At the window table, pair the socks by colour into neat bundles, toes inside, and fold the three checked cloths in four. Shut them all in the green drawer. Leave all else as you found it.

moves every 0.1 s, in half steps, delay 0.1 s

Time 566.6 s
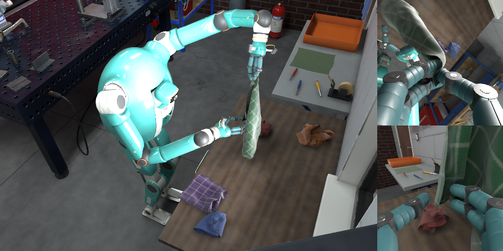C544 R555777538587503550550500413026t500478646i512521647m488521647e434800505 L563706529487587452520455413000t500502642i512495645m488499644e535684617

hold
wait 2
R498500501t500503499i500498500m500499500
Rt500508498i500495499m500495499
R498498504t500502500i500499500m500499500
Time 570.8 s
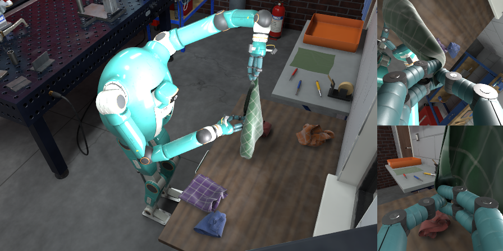C544 R558776541587503550550500413000t500498641i512505644m488503644e437799507 L563706529487587452520455413000t500502642i512495645m488499644e535684617

R482498494 L501500509482492516500
R479498492499496503500 L499498510478490521500
R478498490499496503500 L500500512477488524500
R479496489498496501500 L499500510478488525500
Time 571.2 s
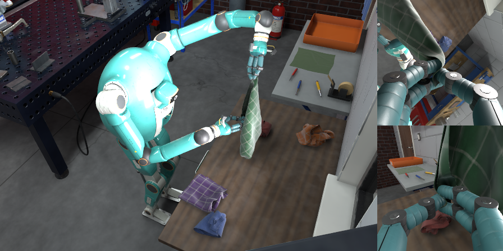C544 R554776539586504551552500414000t500498641i512505644m488504644e435800505 L563706531481578441531448421000t500502642i512495646m488499644e538688624

R479496489498496501500 L499502510479488527500
R478496488499494503500 L499500510479488527500
R478496488498494504500 L504502510481486526500
R482496485498496504500 L502502508482486528500t500485491
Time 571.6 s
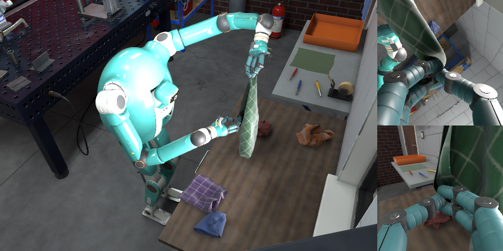C544 R549775537584506554554500416000t500498641i512505644m488504644e432800501 L562705533474563427549443434000t500501642i512495646m488499644e540696634

R483494484498496504500 L501502509482486528500
R482492483498494504500 L499502510485486528500
R482492483498494504500 L498500508485486528500
R482494483496494505500 L498502508485486528500
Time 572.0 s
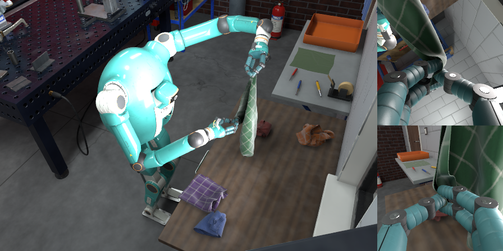C544 R545774533582510557557500418000t500498641i512505644m488504644e430799497 L562706534472547416567447448000t500500641i512495646m488499643e540702642

R484494482497494507500 L498504508486486530500
R486492481495492508500m500488494 L499502510488486531500
R484490482494492509500 L498502508488486531500
R483490480493494507500 L498502508488486531500
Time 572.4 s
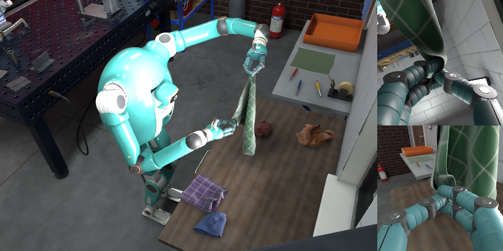C544 R541772529578515561561500421000t500498641i512504644m488504644e430797490 L562706536473531409582458461000t500500641i512495646m488499643e539708650

R485492479495494508500t500514492 L498504508490486530500
R486490478494492509500 L498502508490486530500
R486488478494492509500 L498502508491486531500
R486490481493492507500 L499504506493486530500
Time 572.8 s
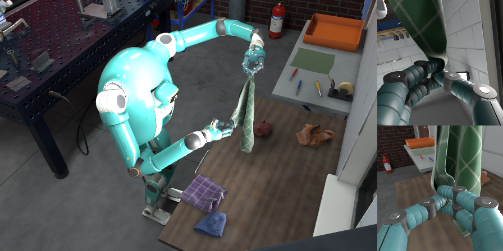C544 R538770525574523564565500424000t500499641i512504645m488504644e430793483 L561706537478518404593475474000t500500641i512495646m488499643e537712656

R491494489496496505500t500514492 L499502503495492519500
Rm500487494 L499500503
Ri500486493
hold
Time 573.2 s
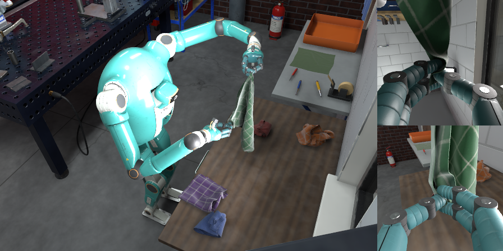C544 R536769522571527565568500427000t500499642i512504645m488504644e431791479 L561706538482511402597489481000t500500641i512495646m488499644e536714659

Rt500514491
hold
L499500498
hold
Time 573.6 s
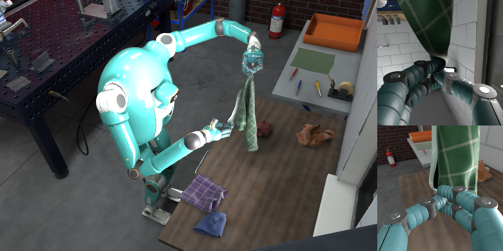C544 R536769522571527565568500427000t500499641i512504645m488503644e431791479 L561706538482511402597488481000t500500641i512495646m488499644e536714659

L499500498
hold
hold
hold
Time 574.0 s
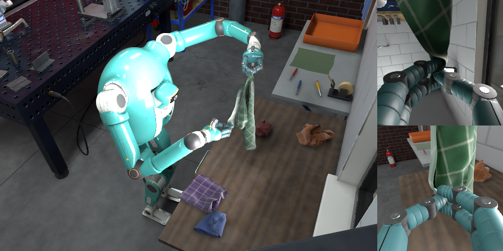C544 R536769522571527565568500427000t500499641i512504645m488503644e431791479 L561706538482511402597488481000t500500641i512495646m488499644e536714659

hold
hold
hold
hold
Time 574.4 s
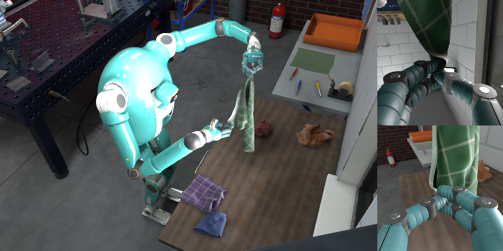C544 R536769522571527565568500427000t500499641i512504645m488503644e431791479 L561706538482511402597488481000t500500641i512495646m488499644e536714659

hold
hold
hold
hold
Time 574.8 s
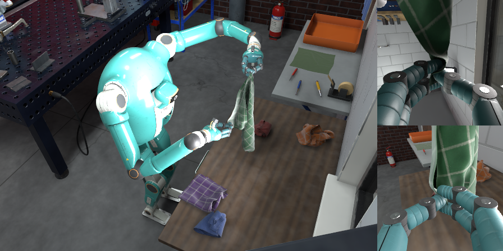C544 R536769522571527565568500427000t500499641i512504645m488503644e431791479 L561706538482511402597488481000t500500641i512495646m488499644e536714659

hold
hold
hold
hold
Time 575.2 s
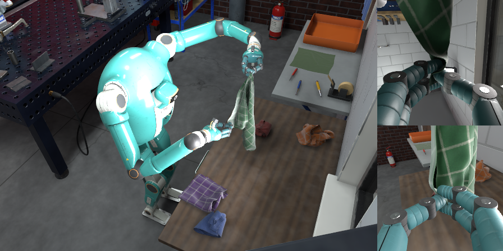C544 R536769522571527565568500427000t500499641i512504645m488503644e431791479 L561706538482511402597488481000t500500641i512495646m488499644e536714659

hold
hold
hold
hold
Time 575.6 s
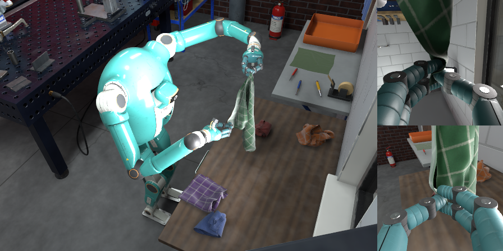C544 R536769522571527565568500427000t500499641i512504645m488503644e431791479 L561706538482511402597488481000t500500641i512495646m488499644e536714659

hold
hold
R495494491495496503500 L499502503498492513500
R488490481493492507500 L497504507495486526500
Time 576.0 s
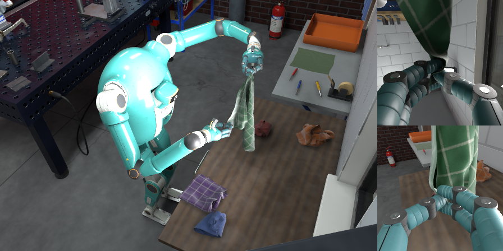C544 R536769522571527565568500427000t500499641i512504645m488503644e431791479 L561706538482511402597488481000t500500641i512495646m488499644e536714659

R487486475492492510500 L496504509494486532500
R488486477492492510500 L498504508497486533500
R490484476491492508500 L500504507497484533500
R490486476489492509500 L498504508497484533500
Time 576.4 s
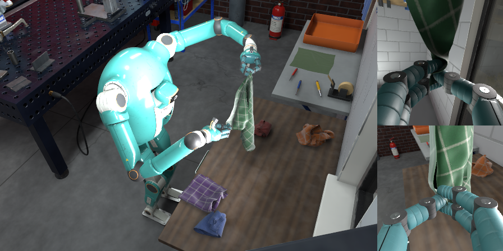C544 R533767518565535567572500431000t500499641i512504645m488503644e433786472 L560707540491504401599509491000t500500641i512495646m488499644e534715664

R490484476489492509500 L495506508498484532500
R491482475490490511500 L497504507498484532500
R491484475490490511500t500514492 L497506507498486532500
R493484476489492509500 L497506507500486531500
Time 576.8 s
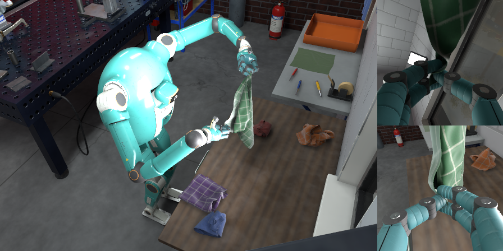C544 R531763512558545568576500436000t500499641i512504645m488503644e436779466 L560708541503501400595532503000t500500641i512495646m488499644e531713669

R493482476487492510500 L496506509503484531500
R493480476487492510500 L496504509503484531500
R494480478487494510500i500485493 L497506507503484531500
R494482478486494508500 L497508507503484531500
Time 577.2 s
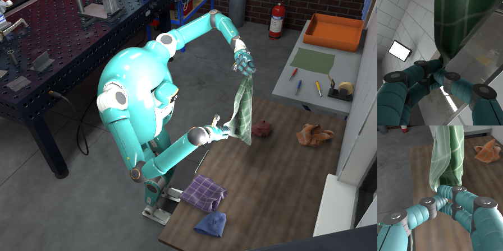C544 R529760507550554567580500441000t500499641i512504645m488504644e440771460 L560709543514503401583553513000t500500641i512495646m488499644e528707672

R495480480486492508500m500487493 L495508508504482530500
R493480481487492510500t500515491i500485492 L498508508506482532500
R496478482487494510500 L498508508506482532500
R496478482486494508500m500486493 L496510509507482531500
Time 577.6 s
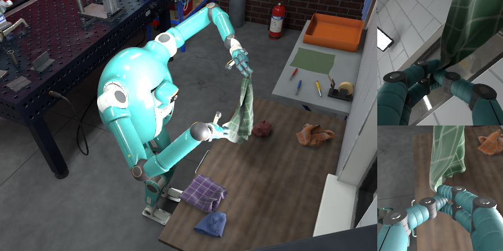C544 R528756503542564564584500445000t500499641i512504645m488504644e444762456 L559710545525510404566571524000t500500641i512495646m488499644e525698673

R496478482485494509500 L496510509506482529500
R497478483485496509500 L498510508506482529500
R498478485485496509500 L498512508509482530500
R499480487485494509500 L497510507509482530500
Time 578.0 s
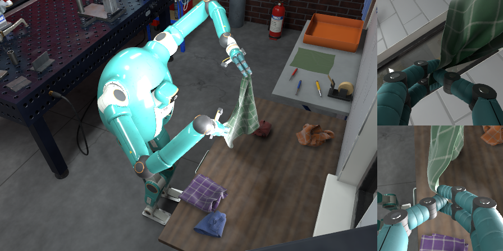C544 R527751498535573558586500448000t500500641i512504645m488503644e448753454 L559713547535520408544583535000t500500641i512495646m488499644e521688672

R499480487485494509500 L497510507509482530500
R499480487485496509500t500514492e515452493 L497512507511482529500
R499480491486496508500e511450491 L498512508511482529500
R500478493485496507500e510452494 L498512508511482529500
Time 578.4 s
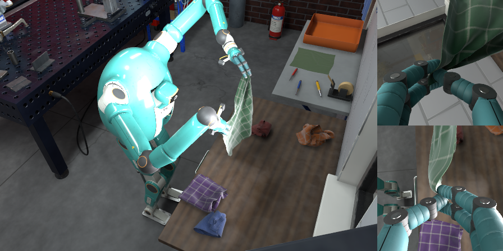C544 R526747495528582551588500452000t500501641i512504645m488503644e453744452 L558716549541534415520587545000t500500641i512495646m488499644e518678669

R500484493485496507500e511458495 L500516507512482530500e490468480
R500482493488498507500i500484492e510458496 L499512506512482528500e494478483
R501484494490498506500e508462498 L499514506512482528500e499484484
R501484497489498505500e507464500 L499512506511484529500
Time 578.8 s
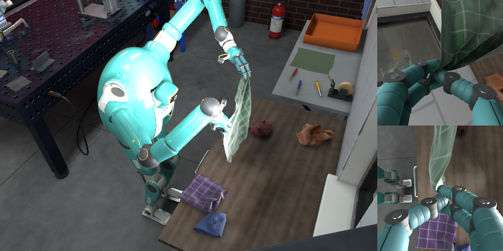C544 R526743493522588543589500454000t500501641i512504645m488501644e455734451 L558719551543550424494585553000t500500641i512495646m488499644e515671665

R501486497489498505500e507466500 L497512507512484530500
R501486497491498505500e507468500 L499512506513482529500
R501488497491500505500m500489494e507470500 L499514506513482529500
R502488499490500504500e506470501 L499512506512484528500
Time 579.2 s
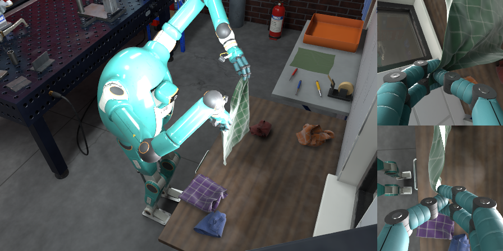C544 R526740493518592536590500456000t500501641i512504646m488500643e457727451 L558722553539565435470576557000t500500641i512495646m488499644e515668661

R501488502492498502500e505470504 L501512506512484528500
R501488502493498504500e505472504 L501512506513484529500
R501490502493498504500e507472503 L500512504512484530500
R501494502493500504500e507476503 L500516504512484530500
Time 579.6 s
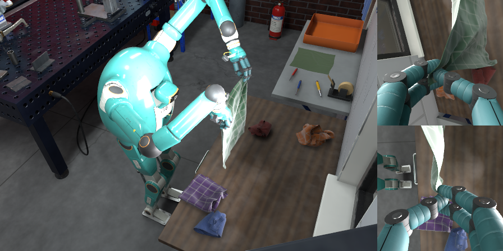C544 R527737492515594531590500457000t500502641i512504646m488500643e458720452 L557725554531578446447562559000t500500641i512494646m488499644e516666656

R501492502492500502500e505476504 L500512504511484529500
R499492503492500502500e503476505 L501510506511484529500
R500494504495500503500e505478504 L501514506512486530500
R502492503495498503500e505476504 L502512503512486530500
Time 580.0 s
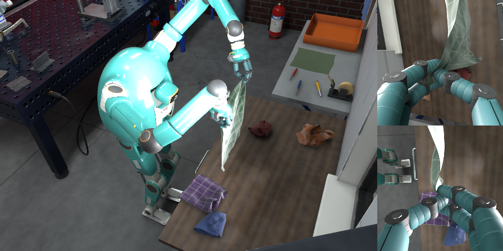C544 R527736493512596525590499457000t500502641i512504646m488500643e459715453 L557728556518588456428543555000t500500641i512494646m488499644e519666651

R502494503495498503500e503478505 L502514503512486530500
R502494503495500503500t500514492e501478506 L502510503511486529500
R500494504497500502500e502480503 L501512506509486530500
R500496504497500502500e502482503 L501514506510486531500
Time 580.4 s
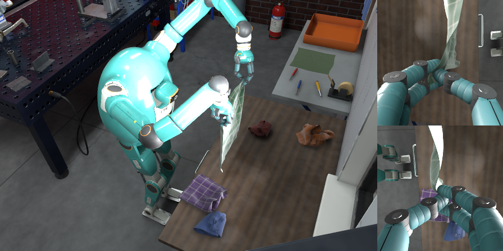C544 R527734493510597522591500458000t500502641i512504646m488499643e460710454 L557731557501593464416520549000t500500641i512494646m488499644e523667644

R502496503496500500500i500483491e501484502 L502510503509490525500
R501494502496500500500e499482503 L501502502505492516500
Re498492501 L498504501504496510500
Le506508499
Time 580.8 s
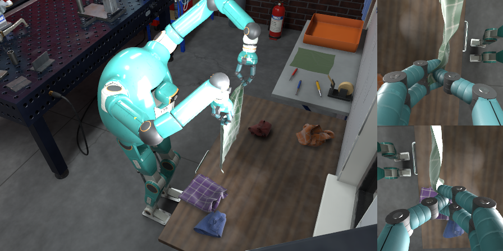C544 R527734494509598519591500458000t500502641i512505646m488500643e460706454 L557733558487594469410501543000t500500641i512494646m488499644e526670640

hold
L503502501
hold
hold
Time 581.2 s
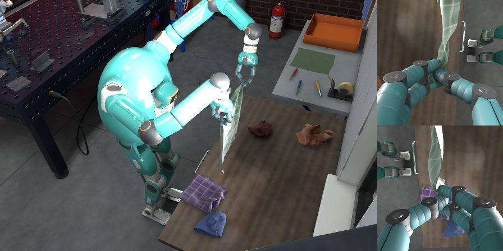C544 R527734494509598519591500458000t500502641i512505646m488500643e460706454 L557733558485594469409500542000t500500641i512494646m488499644e527671640

hold
hold
hold
hold
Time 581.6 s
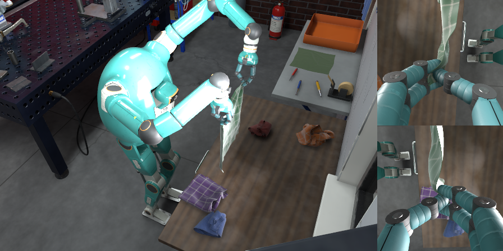C544 R527733494509598519591500458000t500502641i512505646m488500643e460706454 L557733558485594469409500542000t500500641i512494646m488499644e527671640

hold
hold
hold
hold
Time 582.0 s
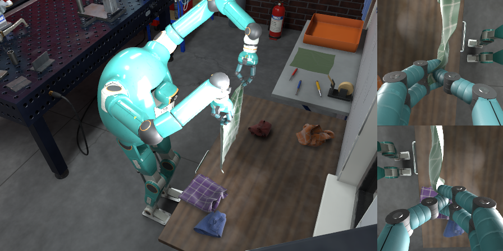C544 R527733494509598519591500458000t500502641i512505646m488500643e460706454 L557733558485594469409500542000t500500641i512494646m488499644e527671640

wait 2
E500501
E503515
E509542
E516571
E520589
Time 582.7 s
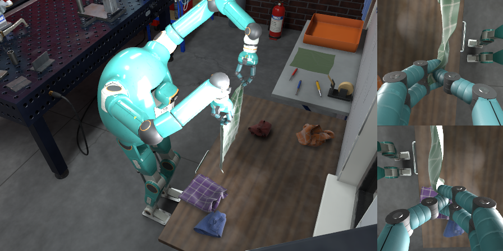C544 R527734494509598519591500458000t500502641i512505646m488500643e460706454 L557733558485594469409500542000t500500641i512494646m488499644e527671640

E519585
E513560
hold
hold
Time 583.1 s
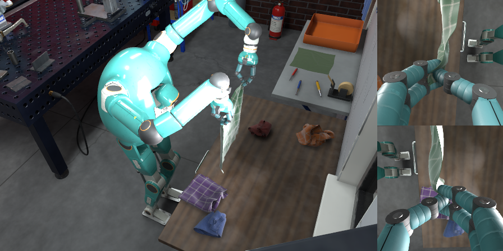C544 R527734494509598519591500458000t500502641i512505646m488500643e460706454 L557733558485594469409500542000t500500641i512494646m488499644e527671640

hold
hold
hold
hold
R487502506e487488495 L487502506502498499500
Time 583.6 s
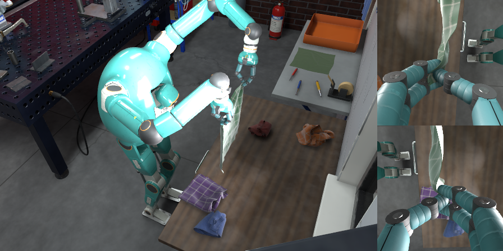C544 R527733494509598519591500458000t500502641i512505646m488500643e460706454 L557733558485594469409500542000t500500641i512494646m488499644e527671640

R473504513498500501500e477480489 L472504516504498498500
R455504522496500502500e473484486 L456504524505500497500
R444510527495500503500 L445510529507500496500
R441506529495500503500 L441506529509500496500
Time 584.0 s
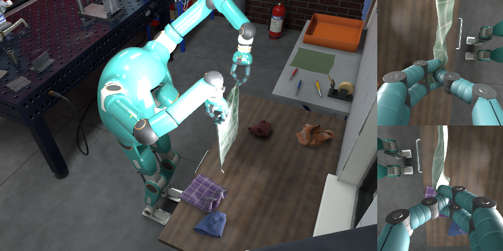C544 R520735497508598516591500458000t500502641i512505646m488500643e456703452 L550734562487595472409500542000t500500641i512494646m488499644e525669643

R439510530 L440508532510500497500
R441514529497500504500 L442514531508500498500
R442518528495500504500 L443518530507500496500e481488525
R447526528 L446526531507500496500e482488522
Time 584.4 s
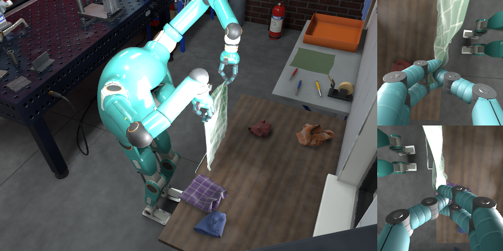C544 R507737504507599513591499458000t500502641i512505646m488500643e451703449 L537737568490597478409500542000t500500641i512495646m488499644e520667650

R447532528496500502500 L447532528505500497500e487494520
R448534525496500502500m500489494 L447534528506500499500e491498518
R450536525497500504500 L450536529506500499500
R457540521 L456540524505500497500e503512512
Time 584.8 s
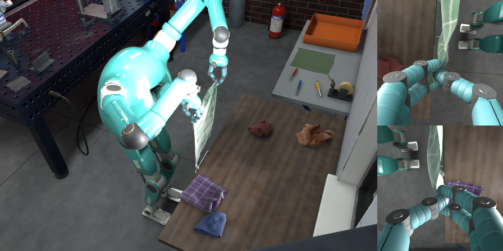C544 R495744509506599510591499458000t500502641i512505646m488500643e446704447 L525743574492598482409500542000t500500641i512495646m488499644e516665655

R466546517499500503500 L467546518505500497500e512516507
R477554511498500501500 L478554511504500500500e516512492
R487554506497500499500 L487554506
R491562504 L489562505504500500500
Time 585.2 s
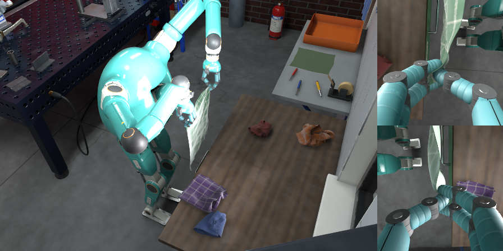C544 R488754513505599509591499458000t500502641i512505646m488500643e445708446 L518754578493599485409500542000t500500641i512495646m488499644e518667656

R494564505498500501500 L491562504504500498500
R495562503 L495562503
R495560503498500501500e502542499 L496562502502500499500
R500558500e502544499 L498560501
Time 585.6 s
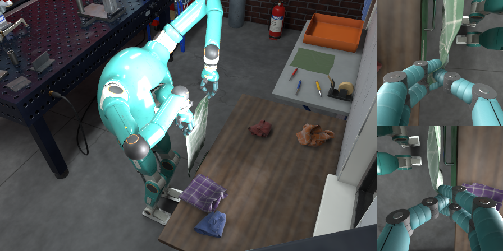C544 R486768513504600508591499457000t500502641i512505646m488500644e446715445 L517768579494599487409500542000t500500641i512495646m488499644e523670650

R504558498e500538500 L502558499i500517491e529532477
R505558497 L505558497e531538481
R505558497 L507558496
R505560497 L505558497
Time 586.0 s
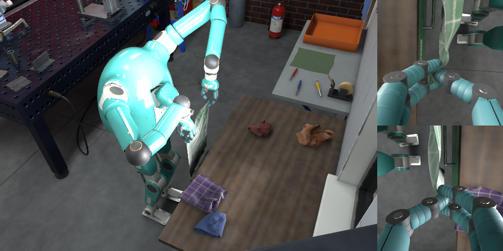C544 R487781513504600507591500458000t500502641i512505646m488500644e446724445 L517781578494599488409500542000t500500641i512495646m488499644e529676644

R505556496 L505556497e525538479
R514544493502500504500 L514544493501500502500e524542490
R524532490503498505500 L523532489502500504500e520534495
R531522487503498505500 L531522485503502505500e514524487
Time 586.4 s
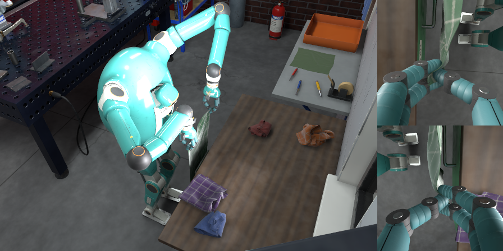C544 R489792512502600508591502458000t500502641i512505646m488500644e446731446 L520792577493599488409498542000t500500641i512495646m488499644e534684640

R532518484504500507500 L532518484504502507500
R531518482504500507500 L534516483504500507500
R532516484504500507500 L534516483503500505500
R534512483503500505500 L534514483503502505500
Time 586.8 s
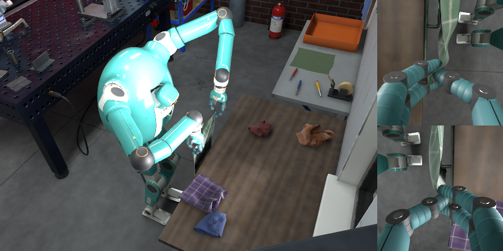C544 R496796509496599511591508458000t500502641i512505646m488500644e448734447 L527796574487599491410492543000t500500641i512495646m488499644e537689637

R536508482502498504500 L536508482502502504500
R538506482502498504500 L538506482502500504500
R538506482502500504500 L537506480502500504500
R537506484502500504500 L536508482502500504500
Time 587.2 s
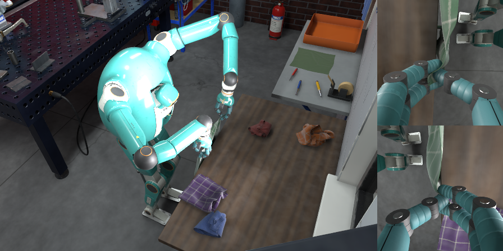C544 R504798505493599512591512459000t500502641i512505646m488500644e451735449 L535798570484598493410488543000t500500641i512495646m488499644e539694634

R536506482502500504500 L536506482502502504500e506516479
R536506482502500504500 L538506482502502504500e505516478
R536506482502500504500 L536506482502500504500e506520479
R529506486502500504500 L529506486502500504500e506518484
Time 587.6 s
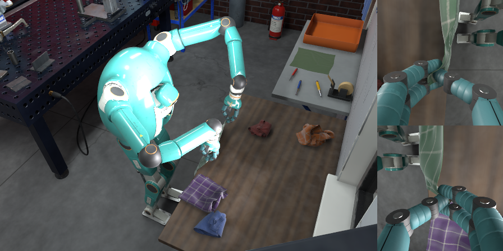C544 R512800501490598514590515460000t500502641i512505646m488500644e456736452 L543799566480598494411485544000t500500641i512495646m488499644e541698630

R520504490 L520504490e505512487
R511502495 L511502495e501506493
R504500498500500500500 L504500498500500500500e501502497
hold
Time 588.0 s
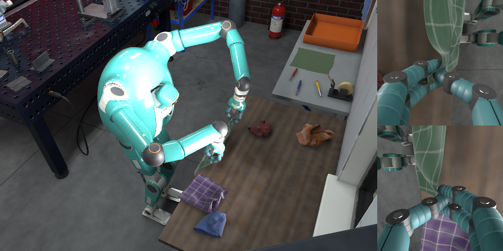C544 R516801499488598515590517460000t500502641i512505646m488500644e458736454 L546800565479598495412483544000t500500641i512495646m488499644e541701627

hold
hold
hold
hold
